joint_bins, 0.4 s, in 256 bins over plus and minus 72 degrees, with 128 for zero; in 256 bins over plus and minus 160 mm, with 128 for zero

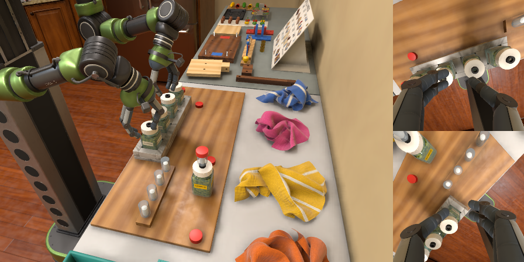R joints -6 -11 120 24 -76 143, 435 -139 183, 0 0 -100, -72 -69 0, 35, tips 0 -26 145, 12 26 146, -12 26 147. L joints -12 0 109 43 -111 95, 418 77 185, 0 0 -100, -39 -92 0, 35, tips 0 27 145, 12 -26 146, -12 -26 147. Torso joints 825. Base. Camera 740 -679 650, -21 75 -63, 97 25 -3

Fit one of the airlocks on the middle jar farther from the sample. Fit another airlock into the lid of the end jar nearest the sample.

151 134 114 134 131 114 67 128 128 128 128 128 128 128 126 128 110 144 102 125 138 122 54 128 123 127 128 132 127 128 132 127 128 128 128 128
